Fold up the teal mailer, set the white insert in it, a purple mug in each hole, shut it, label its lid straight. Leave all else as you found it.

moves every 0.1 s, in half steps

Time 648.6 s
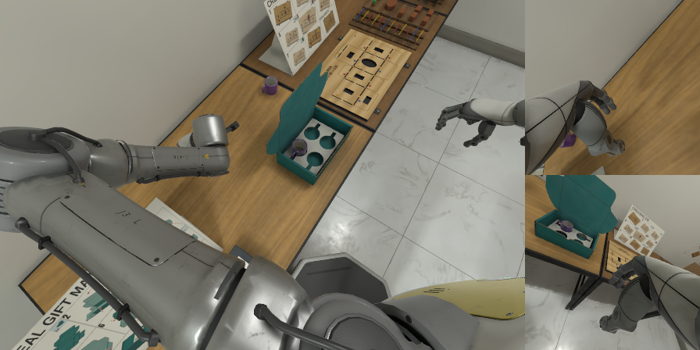C566 R633654348500600500439500579066t512510634i525592636m506592636r489543571e711617267 L440675341496598479581491442061t512488634i526411636m507411635r489456571e430564277

L396496501502470498500
L398492481502470498500
L401492461502470498500
L406492446502472498500e483488462
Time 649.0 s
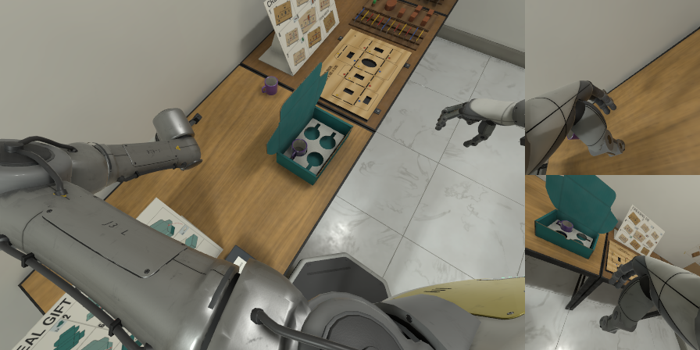C566 R633654348500600500439500579066t512510634i525592636m506592636r489543571e711617267 L418674338503598480592489462061t512488634i526411636m507411635r489456571e427563271

L414492437502472498500
L417490432502472498500
L419490430502474498500
L419490430502474498500
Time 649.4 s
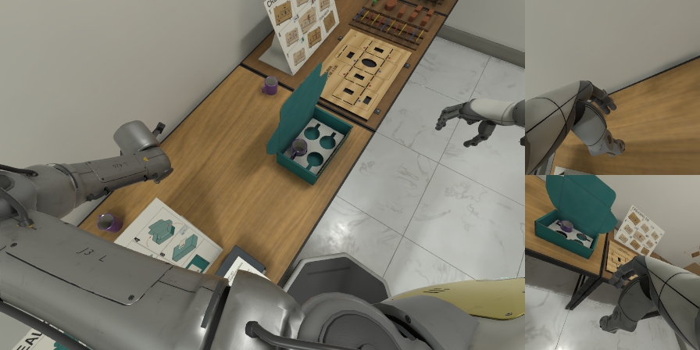C566 R633654348500600500439500579066t512510634i525592636m506592636r489543571e711617267 L400673323509598483597488481061t512488634i526411636m507411635r489456571e423560260

L419490430502474498500e490486466
L419492430502474498500
L419490432502472498500
L417492430502472498500
